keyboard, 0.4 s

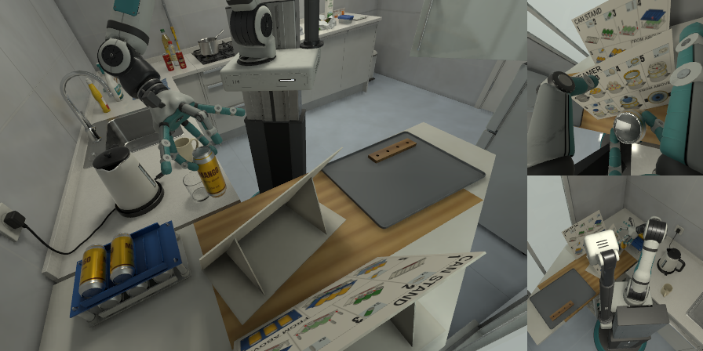R -162 294 426, 60 69 -40, -58 73 37, 90, tips 0 -52 146, 113 -36 129, 31 44 146, -32 43 147, -113 -37 129. Camera 637, -9 67 74, 99 13 0

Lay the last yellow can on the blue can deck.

> a80 f8 s51 e13 x15 middle 0 -1 0 ring 0 -1 0
